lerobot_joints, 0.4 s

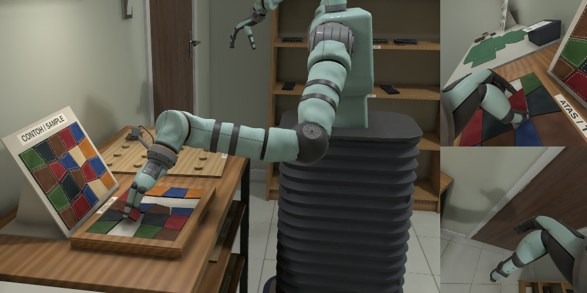R joints 31 142 -25 140 102 -51 90, 361 -376 275, 0 0 -100, 91 -42 0, 81, tips 13 -10 103, 18 89 104, 3 90 105. L joints 9 52 11 89 39 -93 129, 452 636 45, 44 7 -90, 12 -99 -2, 27, tips 12 -10 104, 12 -61 105, 5 -38 54. Torso joints 251. Base. Camera 88 1537 486, 18 -94 -30, -98 -18 0
{"right_j1.pos": 31.3, "right_j2.pos": 141.5, "right_j3.pos": -24.9, "right_j4.pos": 139.5, "right_j5.pos": 101.9, "right_j6.pos": -51.0, "right_j7.pos": 90.4, "right_grip.pos": 100, "right_thumb_x.pos": 12.6, "right_thumb_y.pos": -10.4, "right_thumb_z.pos": 103.3, "right_index_x.pos": 17.8, "right_index_y.pos": 89.0, "right_index_z.pos": 104.3, "right_middle_x.pos": 3.4, "right_middle_y.pos": 89.6, "right_middle_z.pos": 105.3, "left_j1.pos": 8.7, "left_j2.pos": 51.9, "left_j3.pos": 11.4, "left_j4.pos": 89.3, "left_j5.pos": 39.3, "left_j6.pos": -93.3, "left_j7.pos": 129.0, "left_grip.pos": 33, "left_thumb_x.pos": 11.6, "left_thumb_y.pos": -9.9, "left_thumb_z.pos": 104.2, "left_index_x.pos": 12.3, "left_index_y.pos": -60.6, "left_index_z.pos": 105.5, "left_middle_x.pos": 5.5, "left_middle_y.pos": -37.5, "left_middle_z.pos": 54.0, "t1.pos": 250.6, "forward.pos": 0.0, "left.pos": 0.0, "turn_left.pos": 0.0}

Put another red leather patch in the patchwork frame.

{"right_j1.pos": 31.3, "right_j2.pos": 141.5, "right_j3.pos": -24.9, "right_j4.pos": 139.5, "right_j5.pos": 101.9, "right_j6.pos": -51.0, "right_j7.pos": 90.4, "right_grip.pos": 100, "right_thumb_x.pos": 12.6, "right_thumb_y.pos": -10.3, "right_thumb_z.pos": 103.3, "right_index_x.pos": 17.8, "right_index_y.pos": 89.0, "right_index_z.pos": 104.3, "right_middle_x.pos": 3.4, "right_middle_y.pos": 89.6, "right_middle_z.pos": 105.3, "left_j1.pos": 9.6, "left_j2.pos": 50.7, "left_j3.pos": 11.2, "left_j4.pos": 88.9, "left_j5.pos": 38.6, "left_j6.pos": -96.8, "left_j7.pos": 131.3, "left_grip.pos": 14, "left_thumb_x.pos": 11.8, "left_thumb_y.pos": -17.1, "left_thumb_z.pos": 103.5, "left_index_x.pos": 13.2, "left_index_y.pos": -53.2, "left_index_z.pos": 104.3, "left_middle_x.pos": 5.5, "left_middle_y.pos": -37.5, "left_middle_z.pos": 53.9, "t1.pos": 250.6, "forward.pos": 0.0, "left.pos": 0.0, "turn_left.pos": 0.0}
